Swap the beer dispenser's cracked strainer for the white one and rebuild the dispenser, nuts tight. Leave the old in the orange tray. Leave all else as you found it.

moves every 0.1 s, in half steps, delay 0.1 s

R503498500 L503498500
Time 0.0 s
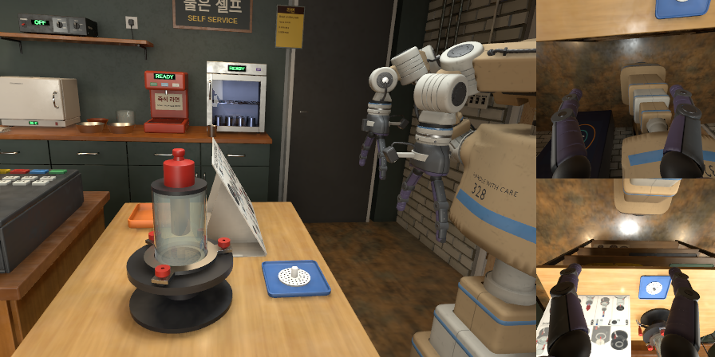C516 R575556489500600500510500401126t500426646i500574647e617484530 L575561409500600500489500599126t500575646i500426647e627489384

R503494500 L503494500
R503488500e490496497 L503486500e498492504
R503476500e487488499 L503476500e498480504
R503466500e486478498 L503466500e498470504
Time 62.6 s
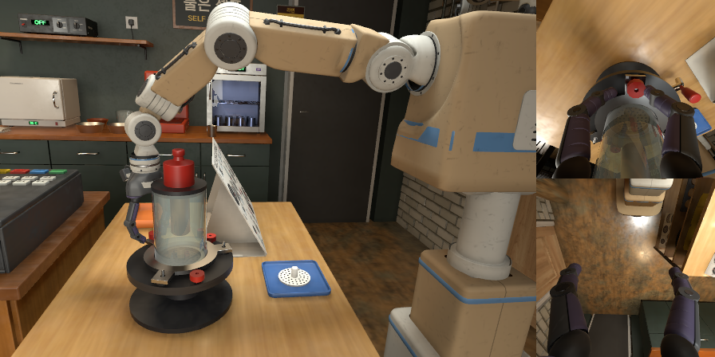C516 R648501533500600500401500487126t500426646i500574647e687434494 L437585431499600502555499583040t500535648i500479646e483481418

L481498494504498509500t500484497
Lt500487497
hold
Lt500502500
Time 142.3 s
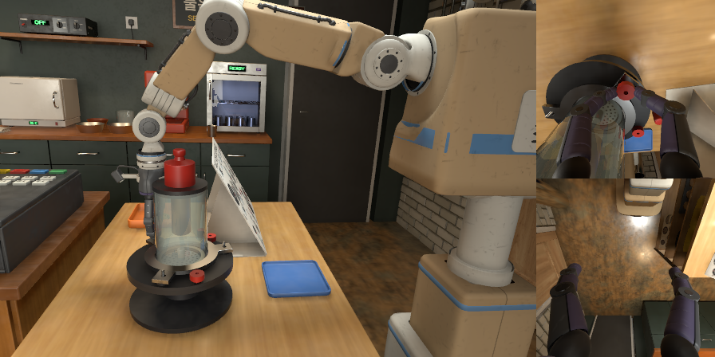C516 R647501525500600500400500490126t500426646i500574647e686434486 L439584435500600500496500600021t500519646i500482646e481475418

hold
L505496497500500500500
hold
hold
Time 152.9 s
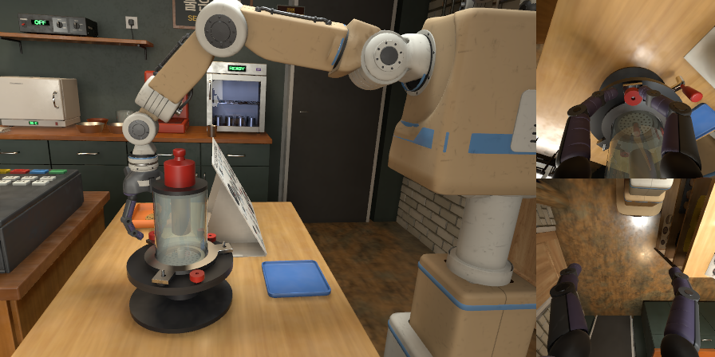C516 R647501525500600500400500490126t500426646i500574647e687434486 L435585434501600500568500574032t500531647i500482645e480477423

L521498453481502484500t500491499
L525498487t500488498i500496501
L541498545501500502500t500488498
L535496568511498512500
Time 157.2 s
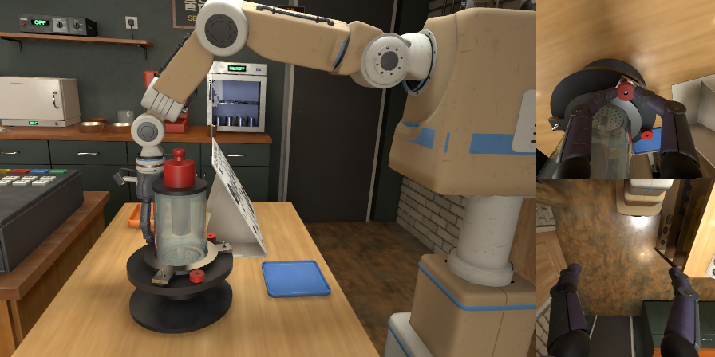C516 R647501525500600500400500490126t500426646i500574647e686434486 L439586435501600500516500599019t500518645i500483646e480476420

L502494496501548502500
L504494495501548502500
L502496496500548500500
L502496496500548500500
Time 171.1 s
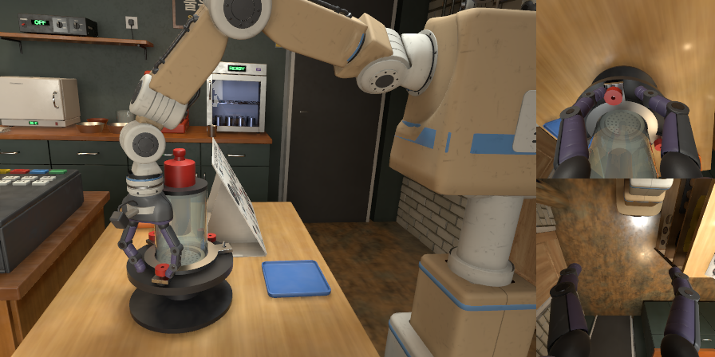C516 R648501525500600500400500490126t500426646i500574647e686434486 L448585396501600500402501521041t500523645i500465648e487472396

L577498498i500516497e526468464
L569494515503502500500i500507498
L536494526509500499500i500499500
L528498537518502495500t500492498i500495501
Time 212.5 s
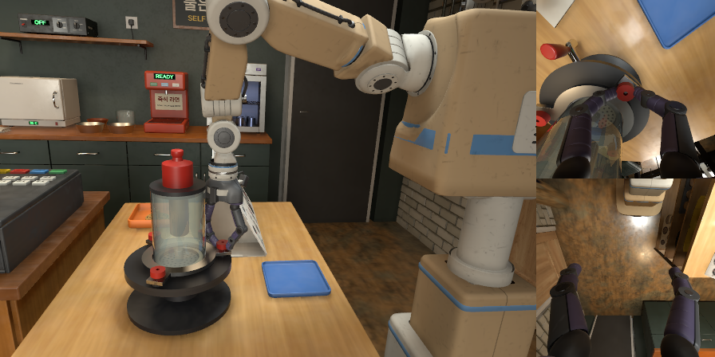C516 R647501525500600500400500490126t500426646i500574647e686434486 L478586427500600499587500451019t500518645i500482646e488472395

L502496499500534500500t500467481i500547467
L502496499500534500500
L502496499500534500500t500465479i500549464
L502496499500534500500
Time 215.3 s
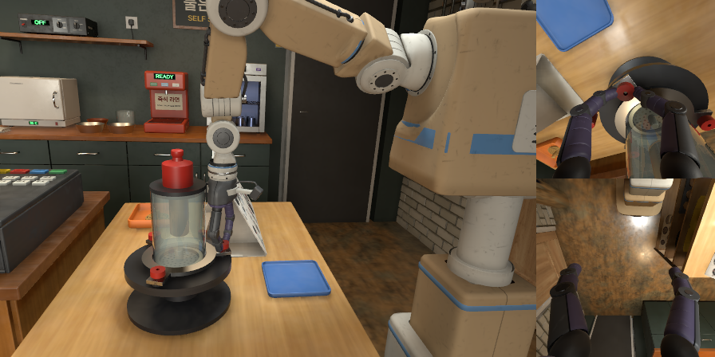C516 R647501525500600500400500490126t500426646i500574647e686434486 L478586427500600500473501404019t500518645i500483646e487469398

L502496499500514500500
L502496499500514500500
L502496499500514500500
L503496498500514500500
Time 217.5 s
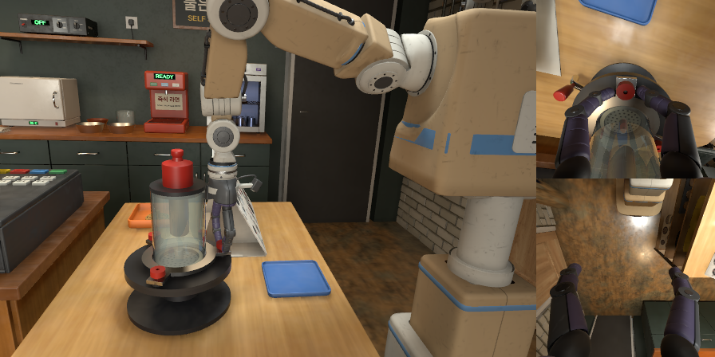C516 R647501525500600500400500490126t500426646i500574647e686434486 L478586427500600499551500414033t500525646i500476646e487470396

L503496498500490500500
hold
hold
Lt500495500i500504500
hold
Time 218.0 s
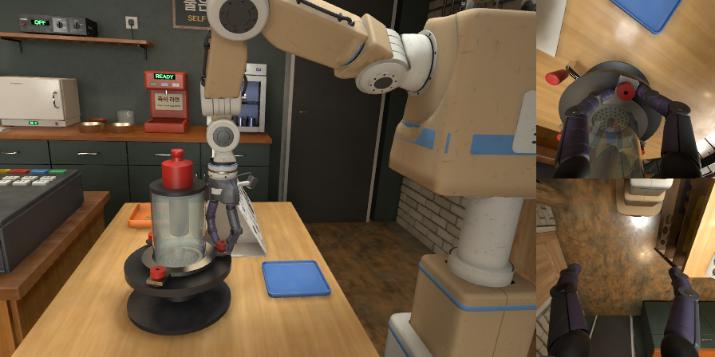C516 R647501525500600500400500490126t500426646i500574647e686434486 L478586427500600499566499424033t500525646i500476646e487471396

Lt500495500
Lt500499500i500504501
Li500504501
Lt500498500i500501500
Lt500483494i500520491
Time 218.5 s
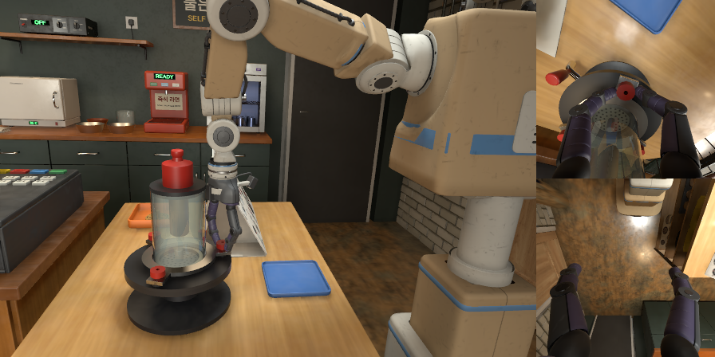C516 R647501525500600500400500490126t500426646i500574647e686434486 L478586427500600499565499424024t500521647i500480647e487471396

Lt500469485i500539477
Lt500461476i500549463
Lt500463476
L502496499501506502500t500463477i500549464
L502496499501518502500
L502496499501528502500
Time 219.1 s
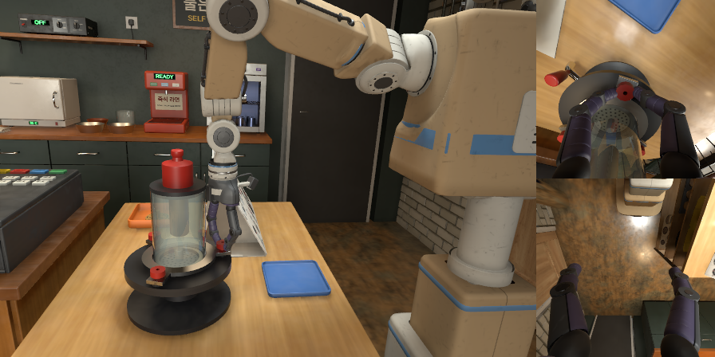C516 R647501525500600500400500490126t500426646i500574647e686434486 L478586427500600499564500423019t500517645i500482645e487471396

L502496499502534499500
L502496499502536499500
L502496499500534500500
L502496499500536500500e498506501
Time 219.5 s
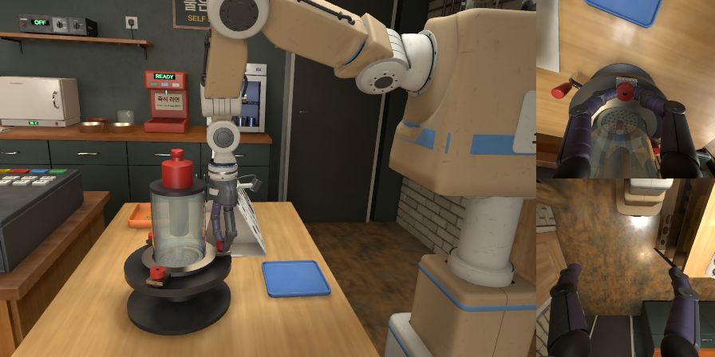C516 R647501525500600500400500490126t500426646i500574647e686434486 L478586427500600500545500411019t500517645i500482645e487470396

L502496499500536500500
L502496499501532502500
L502496499501524502500
L502496499500500500500
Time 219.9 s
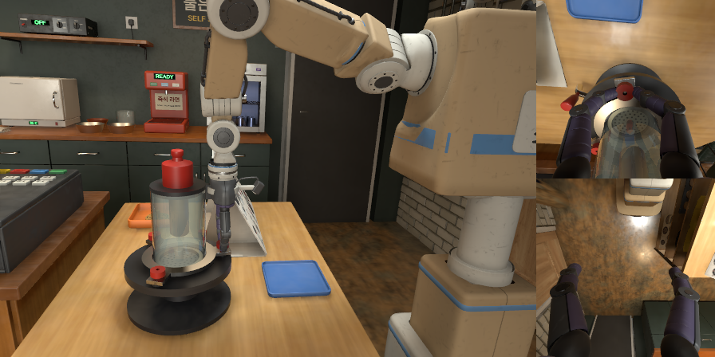C516 R647501525500600500400500490126t500426646i500574647e686434486 L478586426500600500522500403019t500517645i500482645e487470396

L502496499500492500500
hold
hold
hold
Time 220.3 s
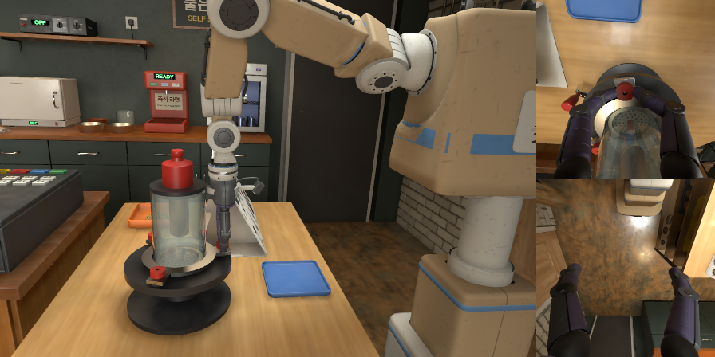C516 R647501525500600500400500490126t500426646i500574647e686434486 L478586427500600500524500403019t500517645i500482646e487470396

Lt500467481i500546469
Lt500484494i500524490
Lt500501500i500500501
Lt500502500i500498500
Lt500504500i500496500
Lt500511500i500489500
L503498498t500513500i500488500
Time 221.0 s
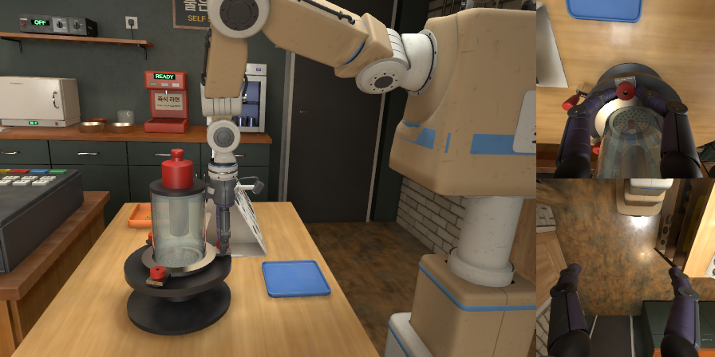C516 R647501525500600500400500490126t500426646i500574647e686434486 L478586427500600500523501403027t500522646i500479646e487470396

Lt500509500i500492500
Lt500502500
hold
hold
L502486499
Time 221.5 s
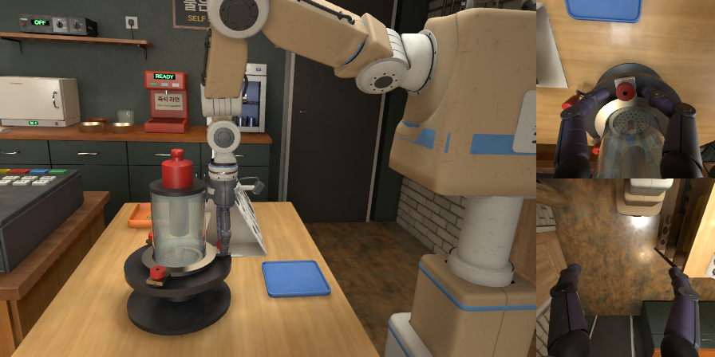C516 R647501525500600500400500490126t500426646i500574647e686434486 L478586427500600500523500403046t500532646i500469646e487470396

L502470499
L504454502500502500500
L509446509500506500500
L516434526499514498500
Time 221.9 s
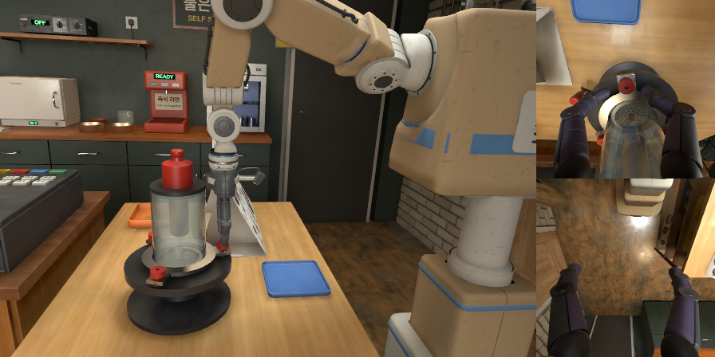C516 R647501525500600500400500490126t500426646i500574647e686434486 L479579427500600501522501402046t500531646i500469646e489467394

L524420544499524498500
L532412556500530500500
L535404561500534500500
L530418550500528500500
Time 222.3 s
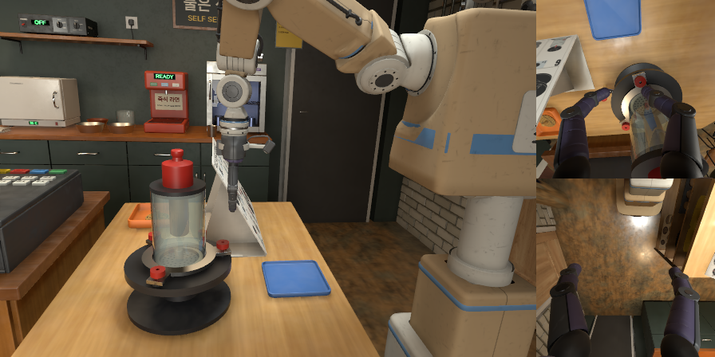C516 R647501525500600500400500490126t500426646i500574647e686434486 L484562437500600500504500400046t500531646i500469646e492460394

L524438537499522498500
L513466522499512498500
L506486508
hold
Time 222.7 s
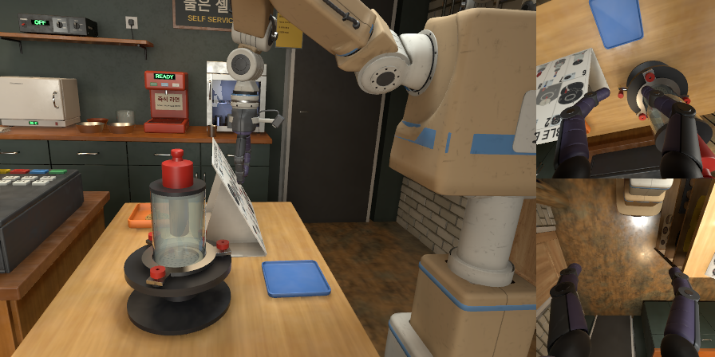C516 R647501525500600500400500490126t500426646i500574647e686434486 L488552444500600499490499400046t500531646i500469646e493455397

hold
hold
hold
hold
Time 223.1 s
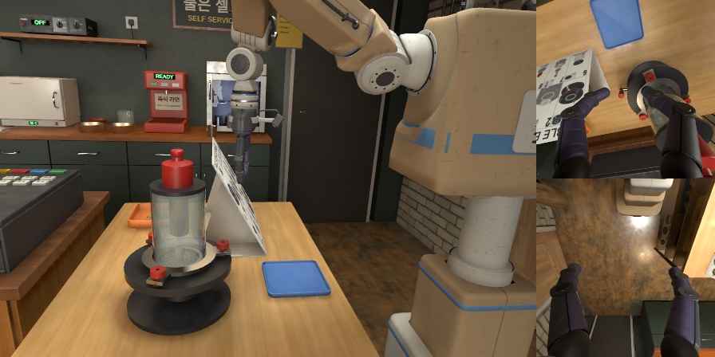C516 R647501525500600500400500490126t500426646i500574647e686434486 L488552444500600500490500400046t500531646i500469646e493455397

hold
hold
hold
hold
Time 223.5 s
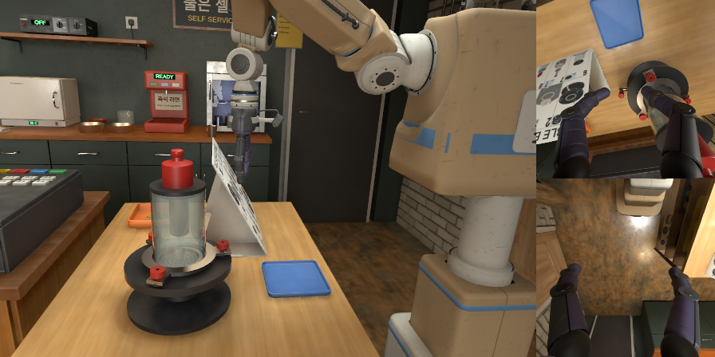C516 R647501525500600500400500490126t500426646i500574647e686434486 L488552444500600500490500400046t500531646i500469646e493455397

done
